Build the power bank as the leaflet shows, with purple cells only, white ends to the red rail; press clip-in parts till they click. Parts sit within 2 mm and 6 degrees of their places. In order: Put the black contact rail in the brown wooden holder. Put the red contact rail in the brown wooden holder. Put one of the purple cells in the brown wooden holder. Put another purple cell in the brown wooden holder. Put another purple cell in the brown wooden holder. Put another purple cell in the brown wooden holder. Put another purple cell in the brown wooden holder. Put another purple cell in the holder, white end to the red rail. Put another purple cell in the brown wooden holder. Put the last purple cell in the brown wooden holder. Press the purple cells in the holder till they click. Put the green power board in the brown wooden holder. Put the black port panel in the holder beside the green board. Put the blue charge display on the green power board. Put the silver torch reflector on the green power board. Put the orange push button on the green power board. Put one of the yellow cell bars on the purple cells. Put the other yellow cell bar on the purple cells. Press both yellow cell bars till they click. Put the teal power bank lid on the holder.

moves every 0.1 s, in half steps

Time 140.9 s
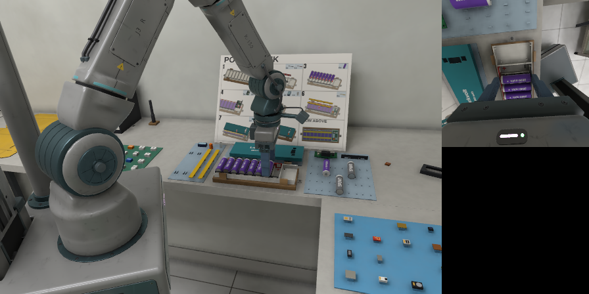C527 R524616444500600499470500405070e479487417

hold
hold
R500482500
R504468501
R523468502
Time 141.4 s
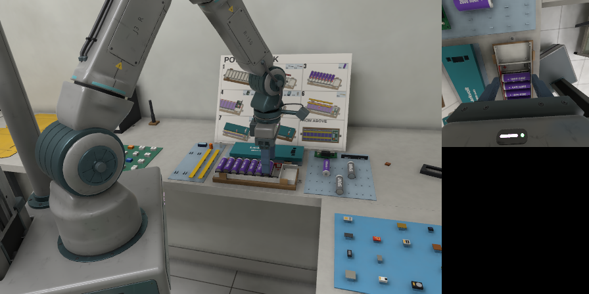C527 R524613444501600499470500405070e477485415

R549482504
R587494507
R615498510
R630500512
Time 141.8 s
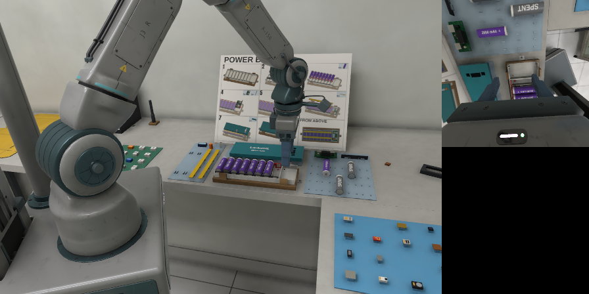C527 R540610445500600499470499405070e485490416

R628502510
R605512508
R576522507
R540524505
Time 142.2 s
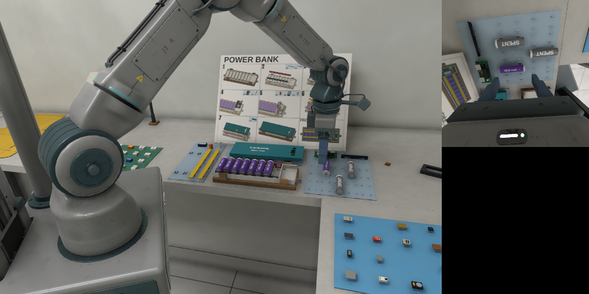C527 R562613447500600499470499405070e498503418

R513520502
R500512500
hold
hold
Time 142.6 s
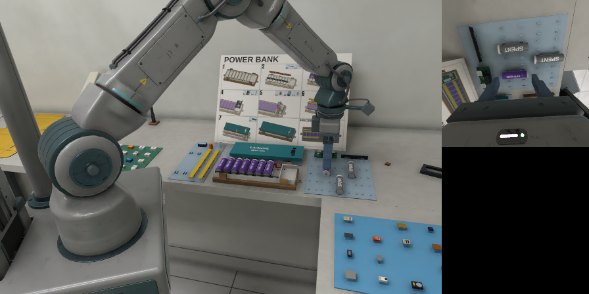C527 R564616448500600499470499405070e499505419

hold
R500508498
R500520498
R500526500
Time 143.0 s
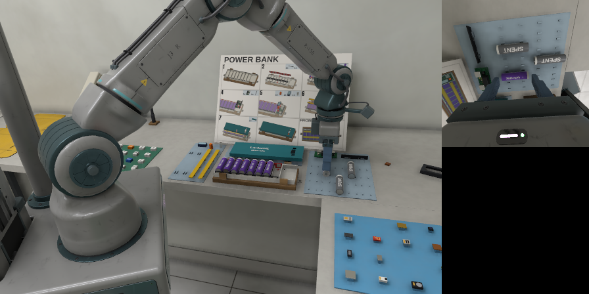C527 R564618447500600499470499405070e500506419

R500524500500498500500
hold
hold
hold
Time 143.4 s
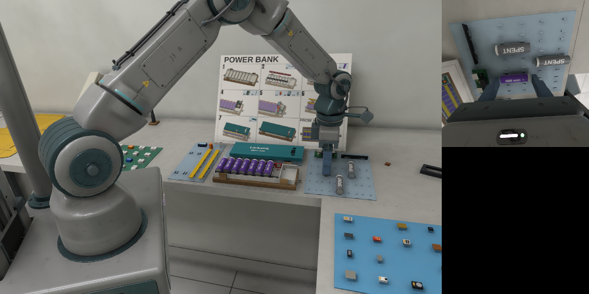C527 R564620447500600499471499404070e501507419

R500500500500500500485
hold
hold
hold
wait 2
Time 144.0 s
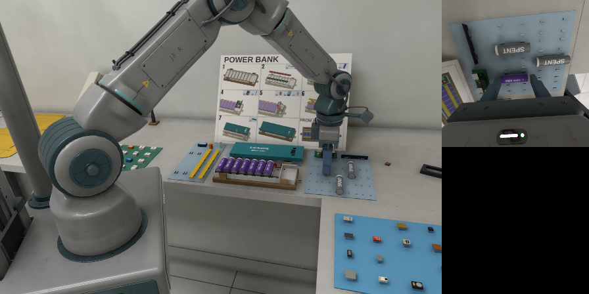C527 R564621447500600499471499404064e501507419

R500486500
R500468500
R498452498500496500500
R493448497500486500500
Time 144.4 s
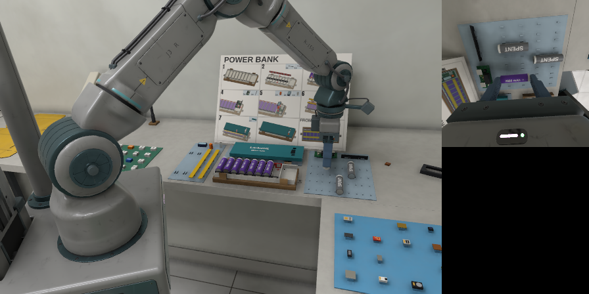C527 R564614447501600499473499404064e499504418

R487462498500464500500
R477482496500438500500
R466496494500414500500
R460498493500402500500
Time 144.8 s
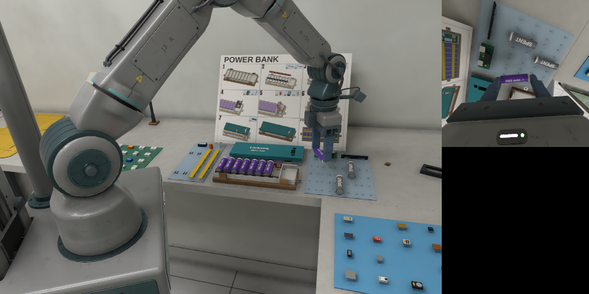C527 R558610446501600499522499402064e497499413

R458500493500396502500
R460500495500394502500
R460500493500394500500
R458498493500394500500
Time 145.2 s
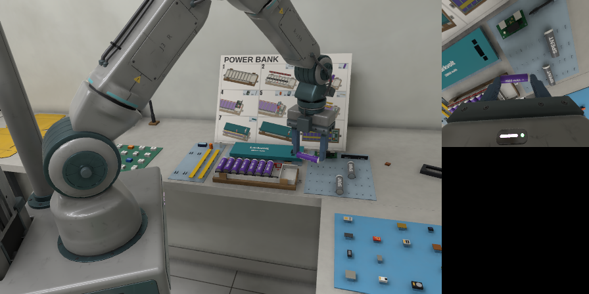C527 R550610445500600500583499444064e497494406

R456498493500394500500
R459498495500394500500
R460500493500394500500
R460500493500394500500
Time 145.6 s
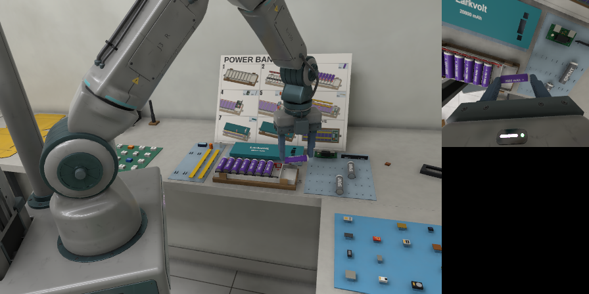C527 R541610444500600499598500518064e497491399

R458498493500396500500
R458498493500396500500
R460500493500396502500e499492474
R462502494502402502500e500494476
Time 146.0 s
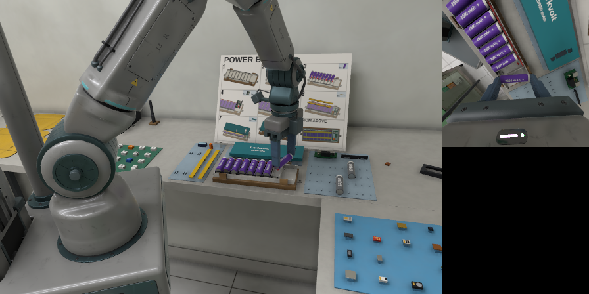C527 R533610442500600500559501581064e497489393

R471504497502424500500e503498481
R479508498500448500500
R489510498500474500500
R496510499500490500500
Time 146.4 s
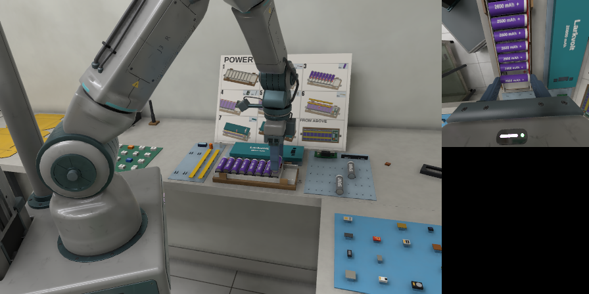C527 R529612442500600500530500595064e498489390

hold
hold
hold
R500506500
R500516500500498500500
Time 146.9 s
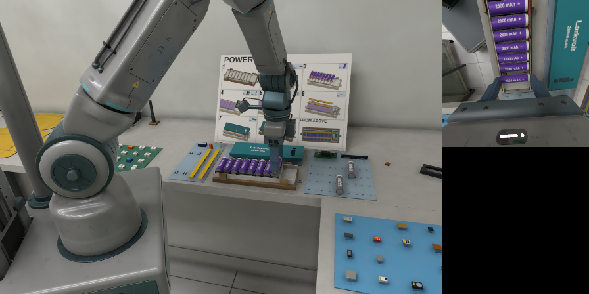C527 R529613442500600500530500596064e498490390

R500520500
R500518500
R500510500
hold
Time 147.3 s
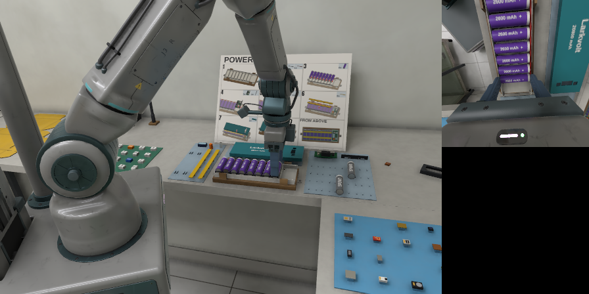C527 R529616442500600500529500596064e500492392

hold
R500502498500500500510
R500502498500500500505
hold
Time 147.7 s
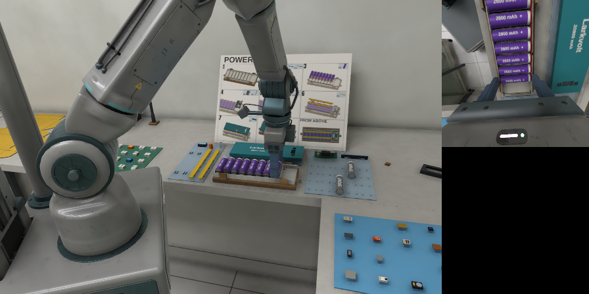C527 R529616442500600500529500596069e500492392

hold
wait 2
R500488500
R500480500500504500500
R500482500500518500500
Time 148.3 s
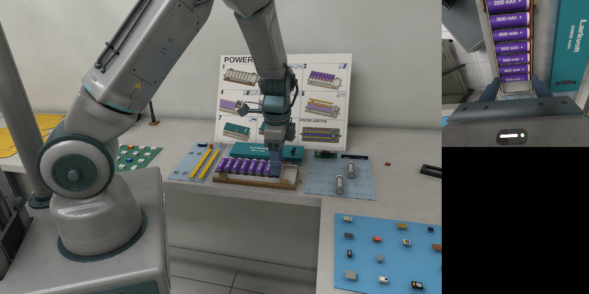C527 R529615442500600500529500596069e499491391

R498492500500538500460
R496500503500566500460
R494502503500590500460
R494502503498604500480
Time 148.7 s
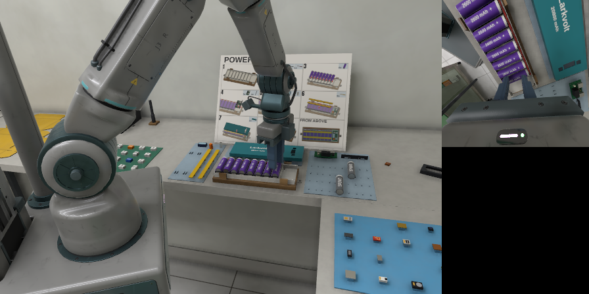C527 R528614442500600500567500574023e495489395

R494500501498608500500
R492500503500608500500
R492502501500606500500
R494502501500592500500
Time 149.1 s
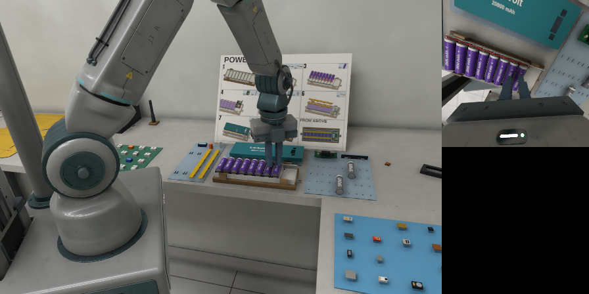C527 R527614443500600500600500505013e490487402

R496504501500572500500
R498512500500542500500
R498520500500516500500
R500522500
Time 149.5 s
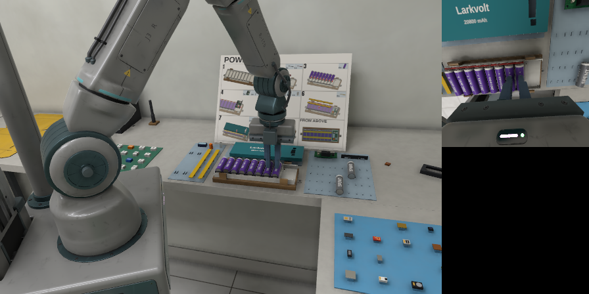C527 R526615443501600500596499471013e488487405

R500524500
R500512500
R494500501
R469490509500500500500
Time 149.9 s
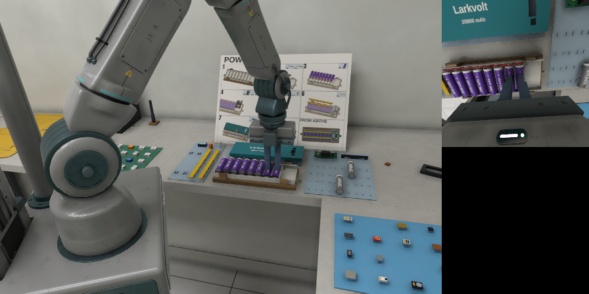C527 R526616443501600500596499470012e488488406

R442484516
R444492518
R464510512
R485522505
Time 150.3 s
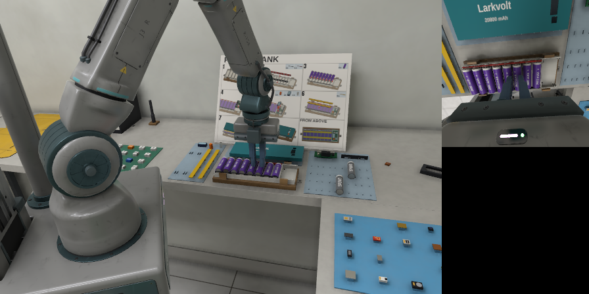C527 R516615446501600500595499470013e483485408

R494524501
R498516500
R496506501
R477494506
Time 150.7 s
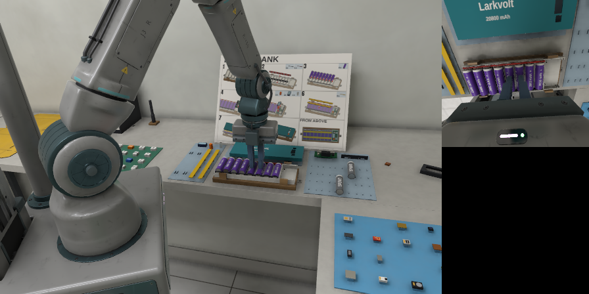C527 R516616446501600500595499470013e483485408

R458484514
R448488517
R452504515
R471520509
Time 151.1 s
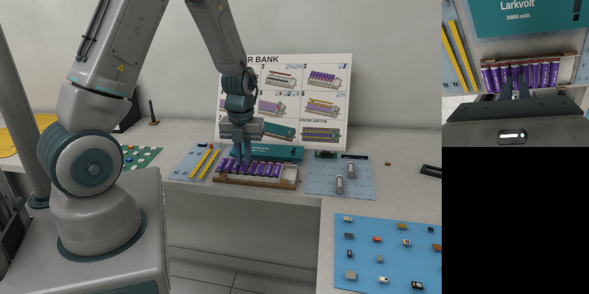C527 R506615449501600500596499470013e478483410

R490524504
hold
R500512500
R490498504
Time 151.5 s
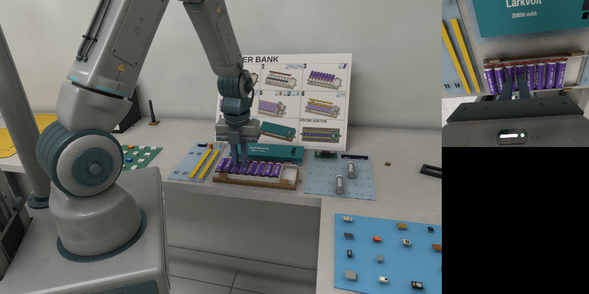C527 R505616449501600500596499471013e478484411

R475484508
R454484516
R442496518
R460516513
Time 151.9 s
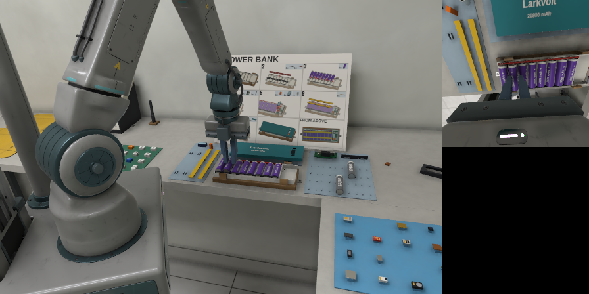C527 R498614451501600500596499470013e473481412

R485526505
R498524500
hold
R500502500
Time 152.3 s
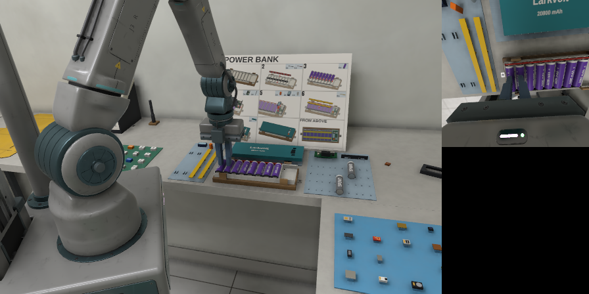C527 R494616453501600500596499471013e472482414

R500490500
R502488500
R502492498
hold
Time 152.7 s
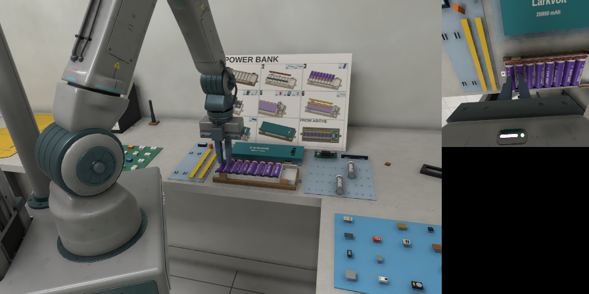C527 R494615452501600500596499470013e472481413

hold
R500486500
R504476501
R519476503
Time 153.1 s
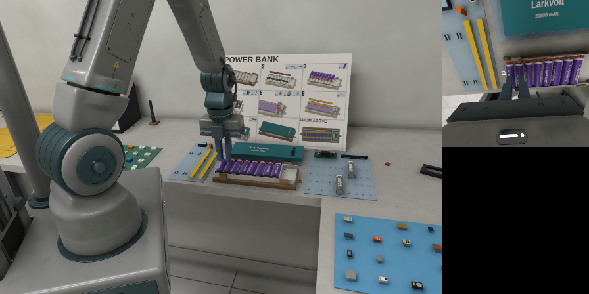C527 R495612453501600500596499470013e471480411

R540486505
R573494512
R602498517500500500520
R621500519
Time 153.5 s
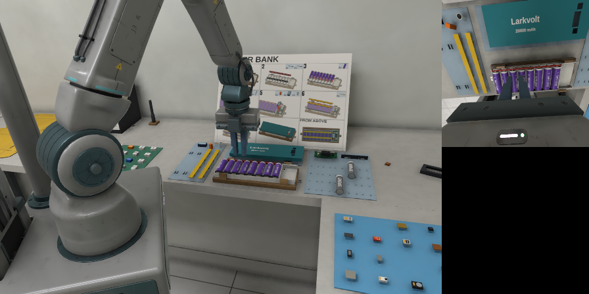C527 R508610455501600500596499471018e477483410

R625500521
R627500520500500500500
R627500520
R627500520
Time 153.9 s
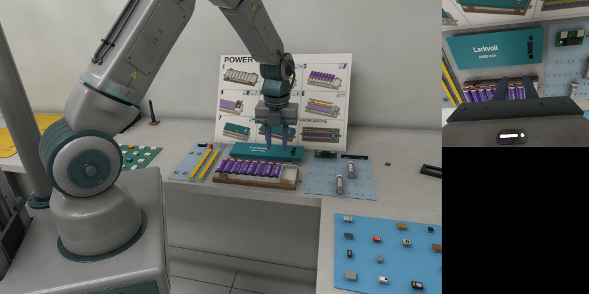C527 R535610459500600499596500471033e491493412

R625500521
R621502519
R615504518
R590512515
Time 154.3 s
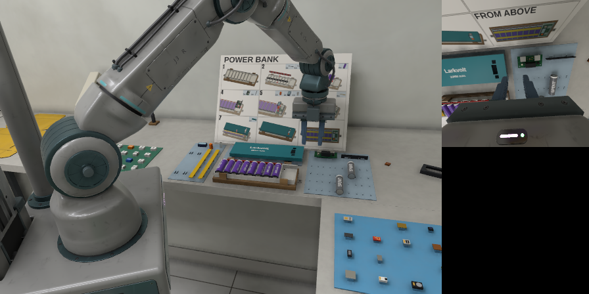C527 R560611464500600499596500470033e504507414

R561518510
R531518505
R513514502
R500510500
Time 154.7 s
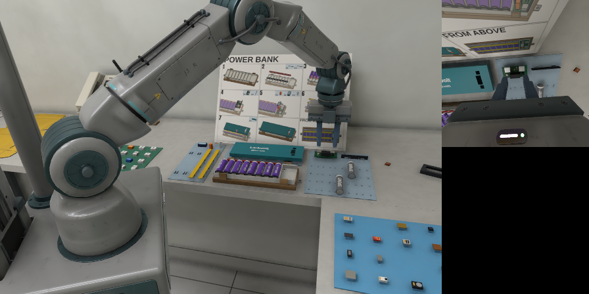C527 R569614465500600499596500470033e509515416

R498504500
hold
hold
R500510500
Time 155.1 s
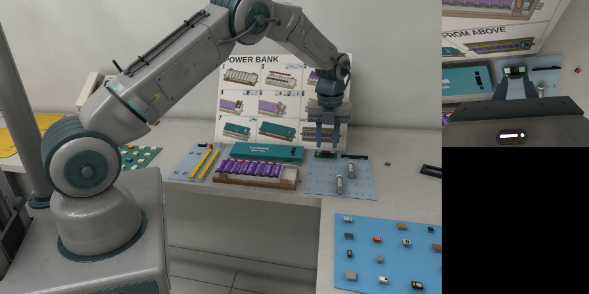C527 R569615465501600499596499470033e508515416

R500520500
R500526500
R500522500
R500514500
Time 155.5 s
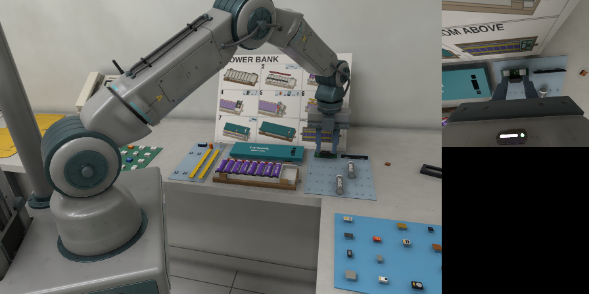C527 R569619465501600499596499471033e509517417

R500506500
hold
R500500500500500500483
hold
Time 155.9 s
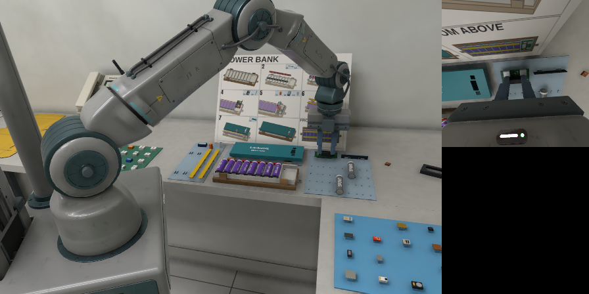C527 R569620465501600499596499471025e510518417

hold
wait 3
R500484498
R498470498
R495458497500506500500
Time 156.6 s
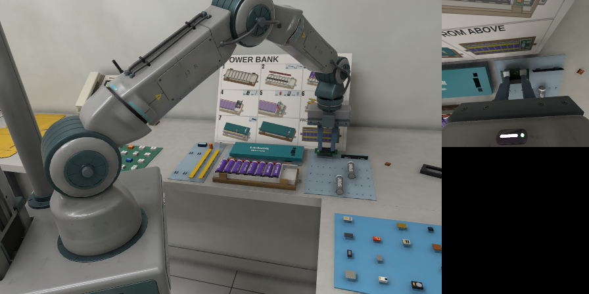C527 R568616465501600499595499470024e509516416

R488458490500516500500
R470470477500540500500
R449488464500566500500
R435498455500586502500
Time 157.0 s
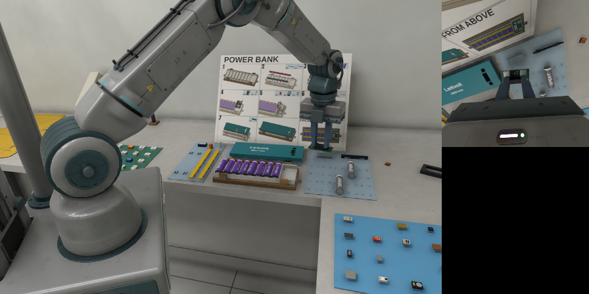C527 R561611460501600500579499439024e503507415

R426500448500596502500
R423500442498602502500
R423500442498602500500
R426500446500600500500
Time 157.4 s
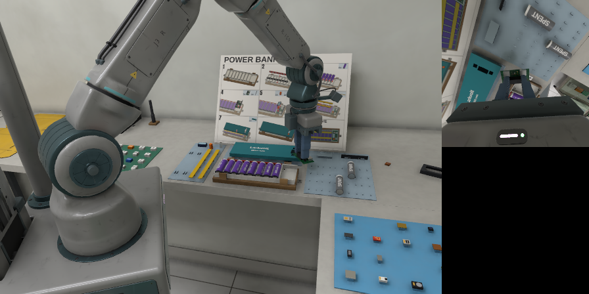C527 R545611448501600499519499402024e492494414

R430500449500594500500
R446506459500572502500
R465512474498548502500
R483512487498526500500
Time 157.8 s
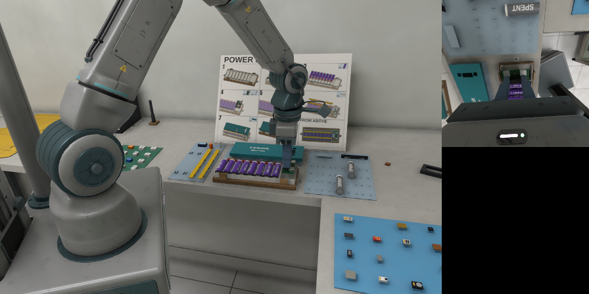C527 R535613440500600499472499404024e483488414

R493510495
hold
hold
hold
hold
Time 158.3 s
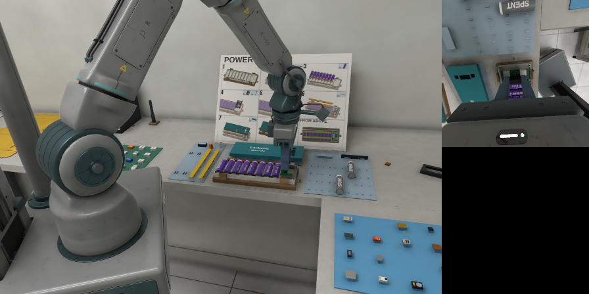C527 R535614440501600499470499405024e483489415

R502506500
R502514500
R500520500
R498520500
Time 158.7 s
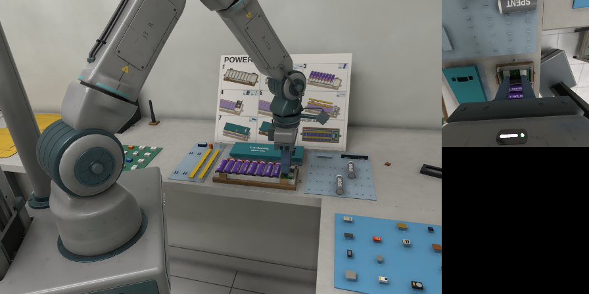C527 R535617440501600499470499404024e484490416

R498514500
R500510500
hold
R500502498
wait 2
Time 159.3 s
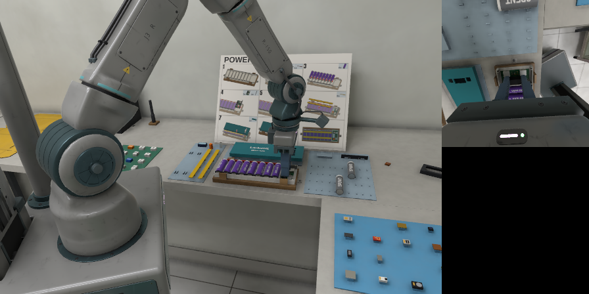C527 R535618440501600499470499404024e485491416

R500502500500500500510
R500502500500500500507
hold
hold
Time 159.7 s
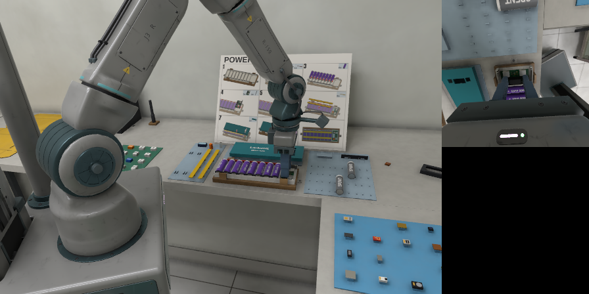C527 R535619440501600499470499405031e486491417

hold
hold
R500486500
R500470500
R509458503
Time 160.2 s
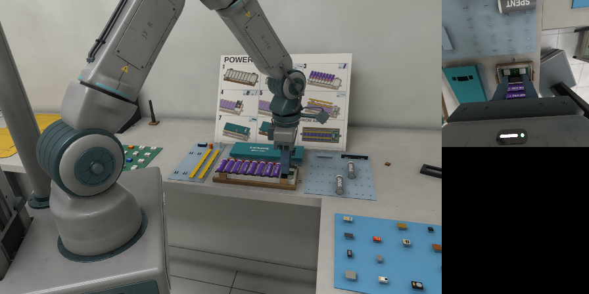C527 R535615440501600499470499405031e484490416

R522460508
R552476521
R580492531500500500485
R604500539
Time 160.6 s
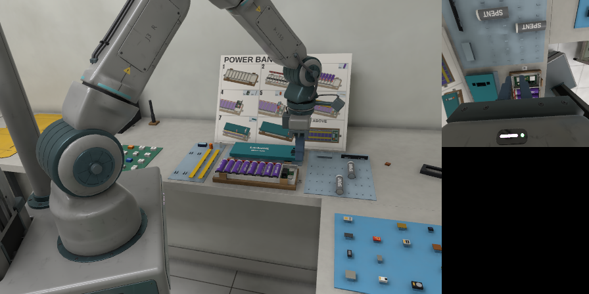C527 R547610445500600499470499405016e487492416

R615500543
R618500546
R618502546
R615502545
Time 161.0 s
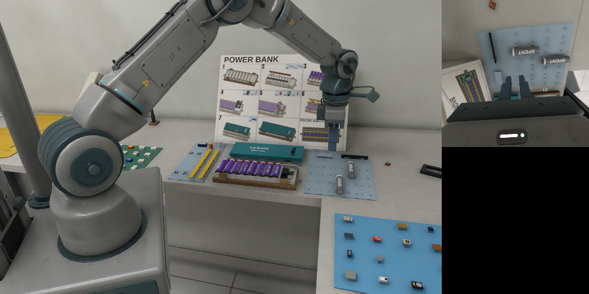C527 R572610455500600498470499405016e500508421

R609506540502500500500
R585518532
R559530522
R528532511
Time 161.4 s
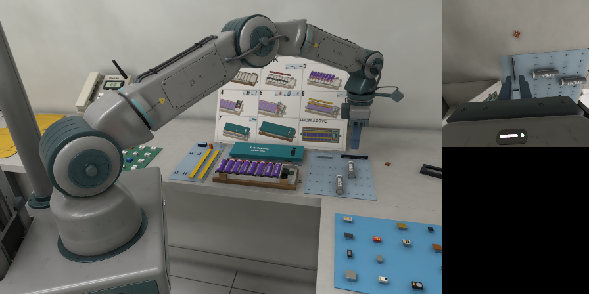C527 R588614461500600499470499405016e512529423

R511526504
R502514502
hold
hold
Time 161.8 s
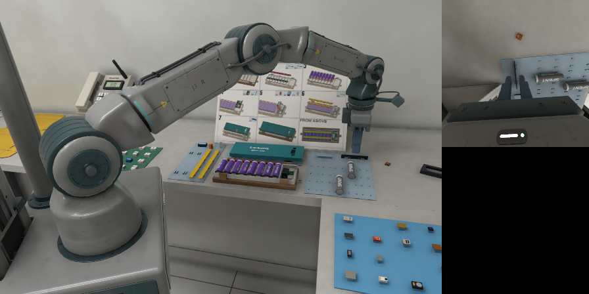C527 R588617461500600499470499405016e513533423

hold
R498508500
R498518498
R498524498
R500524500
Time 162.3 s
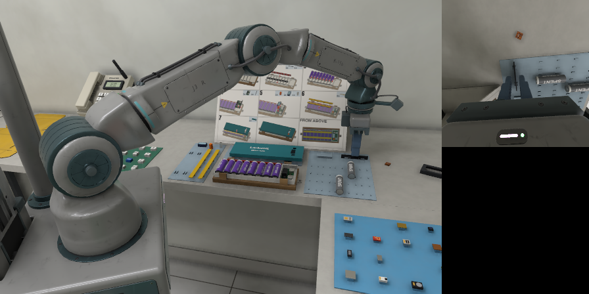C527 R588620461500600499470499405016e513534424

hold
R500504500
hold
R500500500500500500484
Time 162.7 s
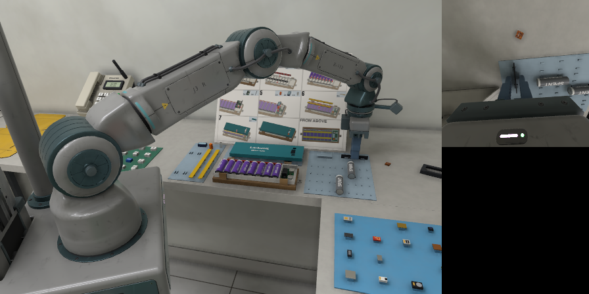C527 R588622461500600499470499405016e514535424

hold
hold
hold
hold
